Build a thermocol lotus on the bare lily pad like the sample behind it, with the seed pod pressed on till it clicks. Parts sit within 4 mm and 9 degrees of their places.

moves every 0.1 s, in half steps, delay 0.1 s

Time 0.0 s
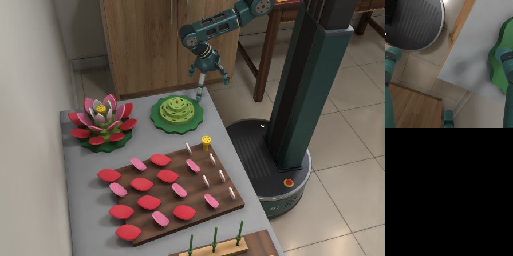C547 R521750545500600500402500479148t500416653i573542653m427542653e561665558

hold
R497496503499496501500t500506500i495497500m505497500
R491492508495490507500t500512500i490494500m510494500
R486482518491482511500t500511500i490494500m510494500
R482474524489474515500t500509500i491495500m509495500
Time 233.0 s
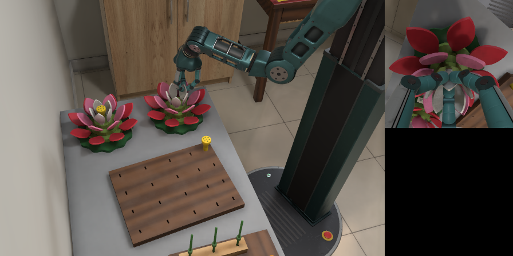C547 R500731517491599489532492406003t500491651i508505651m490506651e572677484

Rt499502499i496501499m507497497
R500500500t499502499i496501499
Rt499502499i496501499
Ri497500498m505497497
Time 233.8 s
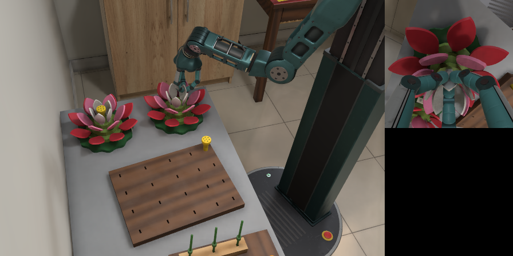C547 R500731518491599488532492406006t500490652i509505652m489507652e572677484

R503486501t500497500i503502500m498501500
R504476501t500494500i506503500m495503500
R510462492502498499500t500488500i511506500m490506500
R516454479t500484501i514508501m487508501
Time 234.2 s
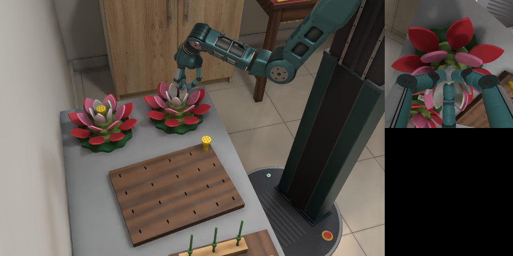C547 R501726517491599489533493406018t500483652i514508651m484509652e573677483

R524456449504494499500
R531464419505490496500i507504501
R535476401506488494500m498501500
R536488392506488494500t500499500
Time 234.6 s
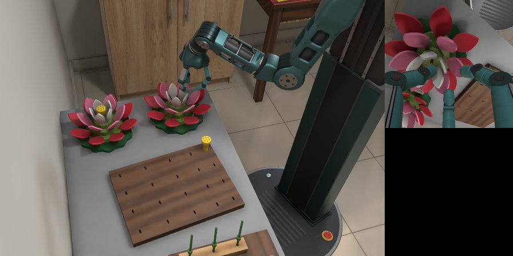C547 R508718502494600493539496408042t500470653i525515652m474515653e580679477

R535502388507488495500
R534512391507488495500
R531520400504490494500
R528528410502492495500
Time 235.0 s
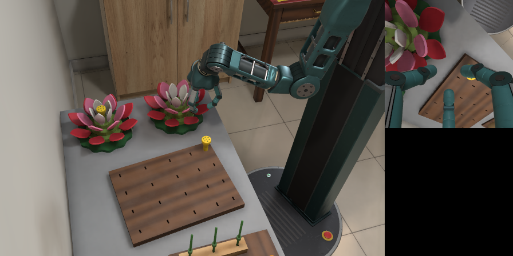C547 R515720478497600498546499411043t500470652i525515653m474515653e587681471

R523536426503492497500
R516540443503494497500
R509542465501496497500
R504540482
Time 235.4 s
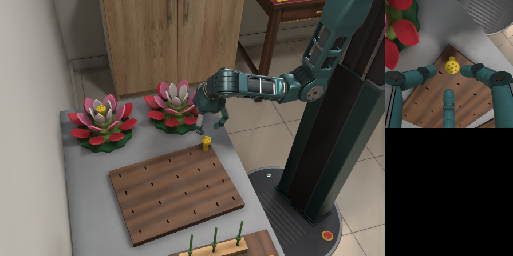C547 R519728465500600501550501414043t500470652i525515653m474515653e590681469

R502530493
R499520498
R500510500
hold
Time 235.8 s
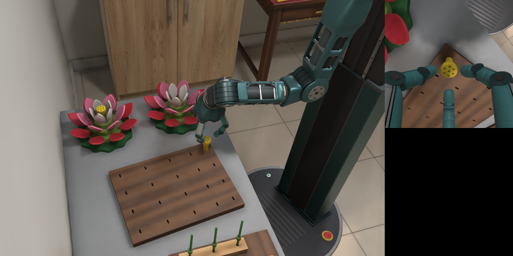C547 R519733464500600500550500414043t500470652i525515653m474515653e591681470

hold
hold
R501506502
R501516502
R501524502
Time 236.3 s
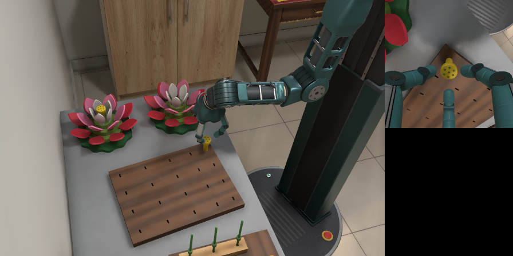C547 R519735465500600500550500414043t500470652i525515653m474515653e591681470

R500526500
R500520500
R500514500
hold
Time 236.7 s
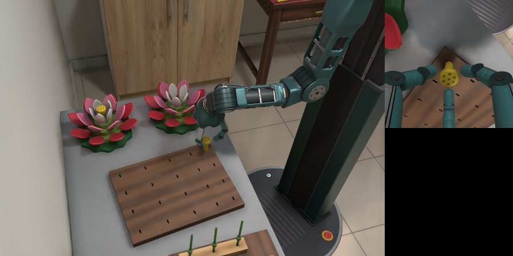C547 R519739465500600500550500414043t500470652i525515653m474515653e591681470

hold
hold
Rt500506500i495497500m505497500
Rt500511500i490494500m510494500
Rt500512500m510494500
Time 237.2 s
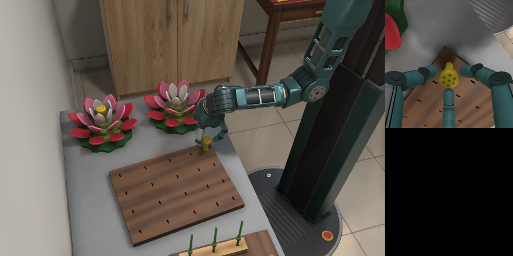C547 R519739465500600500550500414034t500475653i522513653m478513653e591681470

Rt500504499i495497498m505497498
Rt500506497i491495495m509495495
Rt500510495i486492492m514492492
R500498500t500510495
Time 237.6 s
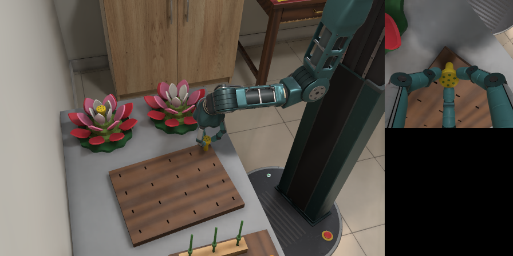C547 R519739465500600500550500414026t500479652i518511652m482511652e591681470

R500494500500498500500
R500488500i488493494
R500480500
R500474500
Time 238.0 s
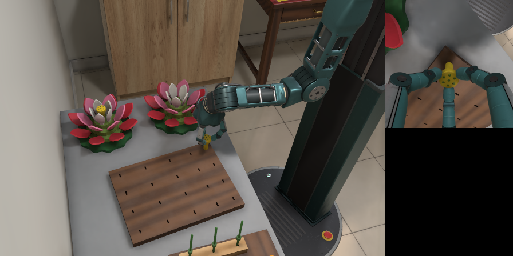C547 R519737465500600500551500414025t500479652i518510652m482511652e591681470

R500466500
R496460506
R491456516
R479452537
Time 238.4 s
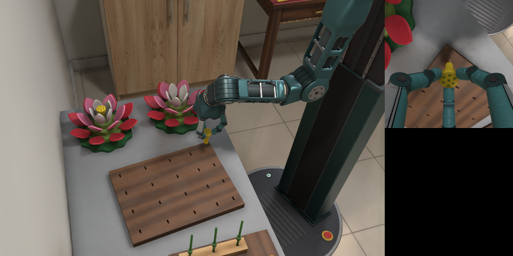C547 R519728466500600500551500414025t500479652i518510652m482511652e590681470

R466446559
R457446577
R450450587
R447456595
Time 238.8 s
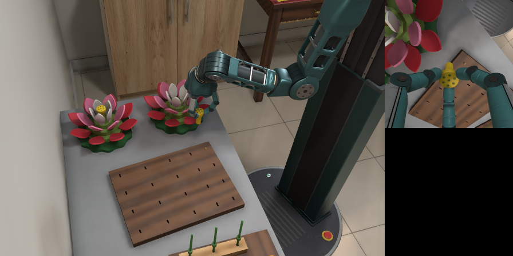C547 R510717482500600500551500414025t500479652i518510652m482511652e581680471

R444462600
R445474598
R449490590
R460510573
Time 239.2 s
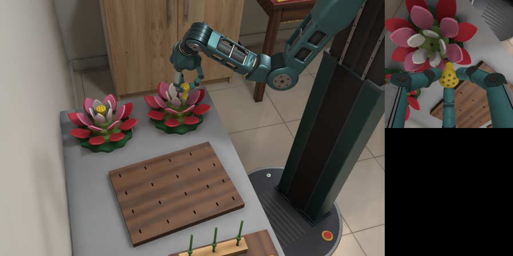C547 R498711503500600500551500414025t500479652i518510652m482511652e568675478

R474530547
R485544524
R494546508
R500540500
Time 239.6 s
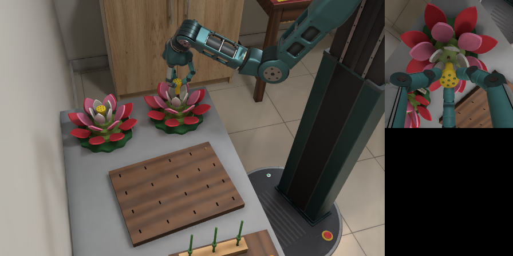C547 R494720510500600500551500414025t500479652i518510652m482511652e566674481

R501530497
R501520497
hold
hold
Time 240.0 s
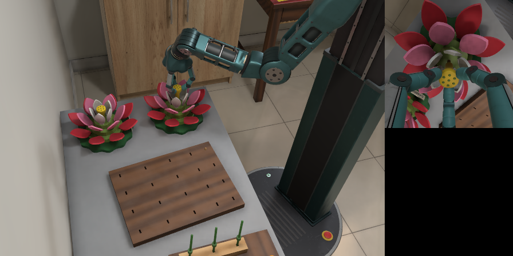C547 R494724510500600500551500414025t500479652i518510652m482511652e567675480

hold
R500504500
R498508501
R498510501
R500508500
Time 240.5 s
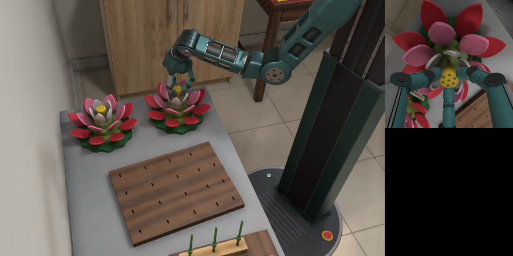C547 R494725510500600500551500414025t500479652i518510652m482511652e567675480

R502510499
R500510500
R500508500
R500504500
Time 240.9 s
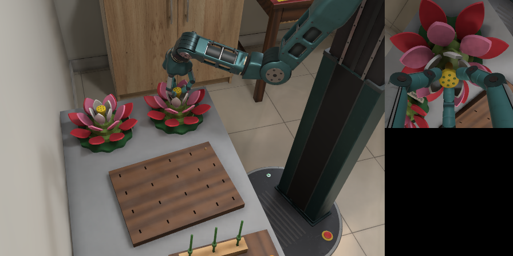C547 R494727510500600500551500414025t500479652i518510652m482511652e567675480

R500504500
hold
hold
hold
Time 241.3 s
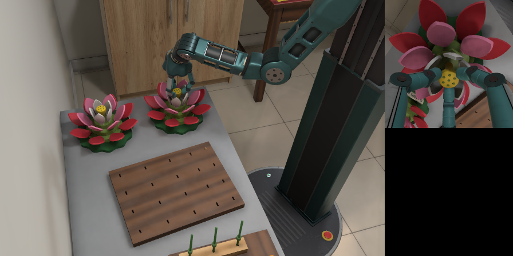C547 R494728510500600500551500414025t500479652i518510652m482511652e567675480

R500502500
R500506500
R502510499
R502510499499500498500
R502508499
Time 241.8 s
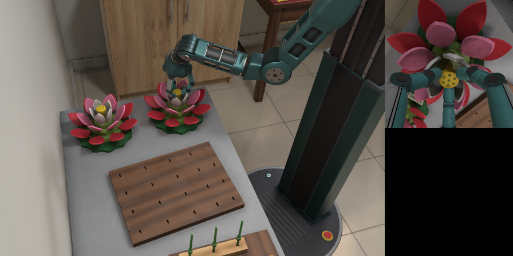C547 R494729510500600500551500414025t500479651i518510652m482511652e567675480

R504512499
R504516499
R506518498
R506522498499500496500
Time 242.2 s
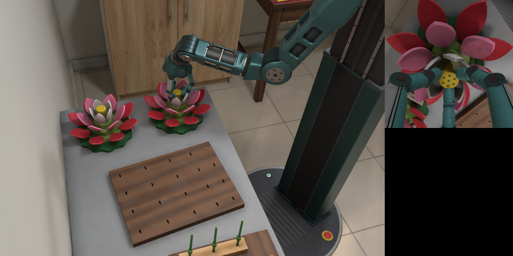C547 R494730510499600500551501414025t500479651i518510651m482510652e567675480

R508524497
R508528497
R509532497498500494500
R509534497
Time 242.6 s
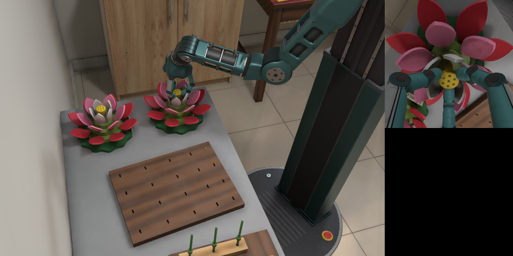C547 R494730510499600501551501414025t500479651i518510651m482510651e567675480

R511536496
R511536496
hold
hold
R508526497
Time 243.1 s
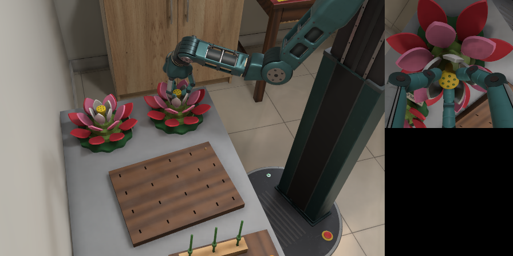C547 R494730510499600501551501414025t500479651i518510651m482510651e567675480

R504516499496502495500
R500508500497502499500
R500500500
R500498500
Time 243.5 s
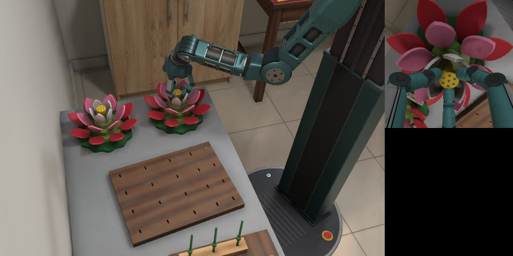C547 R494730510500600500550500414025t500479651i518510651m482510651e567675480

R500496500
R500496500
hold
hold
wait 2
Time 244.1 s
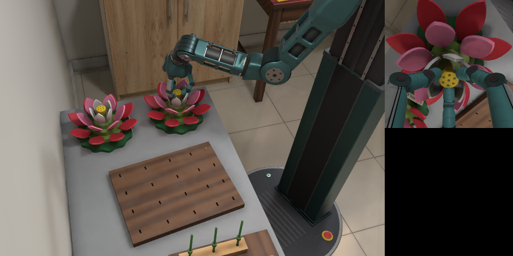C547 R494730510500600500551500414025t500479652i518511652m482511652e567675480

Rt500509497
R500500500t500504499i494497498m506497498
Rt500499500i500500501m499500500
Ri501500500
Rt500498500i501501500m499501500
R500498500t500498499i502501499m498501499
R500494500t500498500
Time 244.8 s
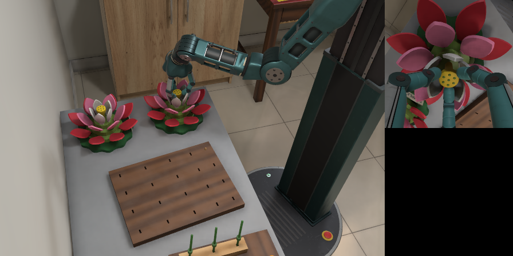C547 R494729510500600500551500414029t500478652i520512652m480512652e567675480

R500488500t500498500m499501500
R500480500t500498500
R500466500t500499500i501501500m499501500
R500452500t500499501
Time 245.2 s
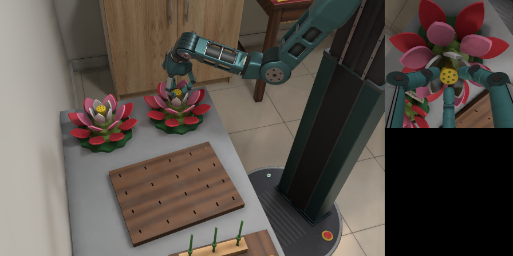C547 R494726510500600500550500414033t500475651i521512652m479512652e567675480

R500440500t500499501i502501501m499501501
R500432500t500499501m499501501
R500432500
R500438500t500499500
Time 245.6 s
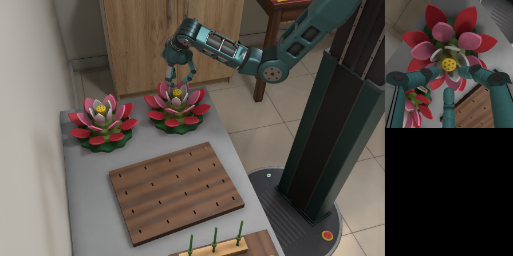C547 R494712510500600500550500414036t500474652i523513652m477513653e564673481

R500450500
R500464500
R500482500
hold
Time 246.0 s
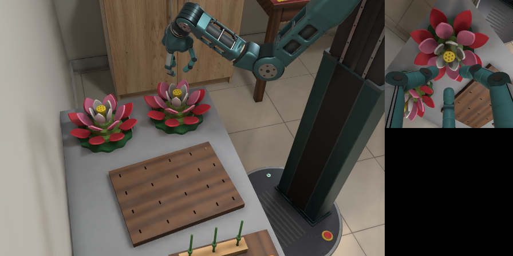C547 R494702510500600500550500414036t500473652i523513652m477513653e561672482

hold
hold
hold
hold
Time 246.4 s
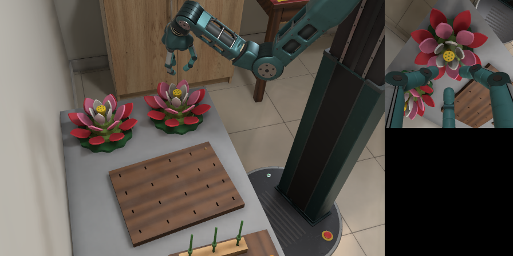C547 R494702510500600500551500414036t500473652i523513652m477513653e561672482

hold
hold
hold
hold
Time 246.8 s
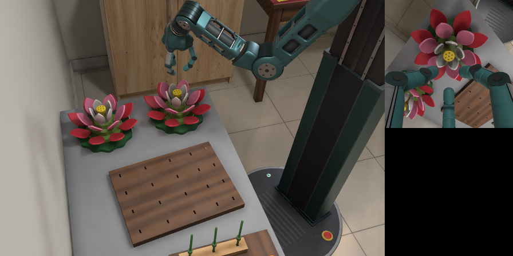C547 R494702510500600500551500414036t500473652i523513652m477513653e561672482

done
